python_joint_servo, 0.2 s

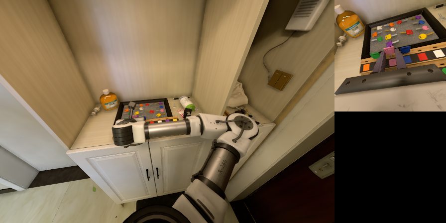R joints 60 98 -82 144 -139 87 91, 708 56 71, 86 -4 -50, -5 -100 0, 26. Torso joints 686. Base. Head -12 38. Camera 254 -18 456, 77 -17 -61, -21 -98 0
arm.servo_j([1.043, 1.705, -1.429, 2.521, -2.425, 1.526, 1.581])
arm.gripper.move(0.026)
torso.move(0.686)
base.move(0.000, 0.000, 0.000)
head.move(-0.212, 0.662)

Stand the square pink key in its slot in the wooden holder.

arm.servo_j([1.041, 1.694, -1.458, 2.527, -2.455, 1.526, 1.591])
arm.gripper.move(0.000)
head.move(-0.213, 0.662)
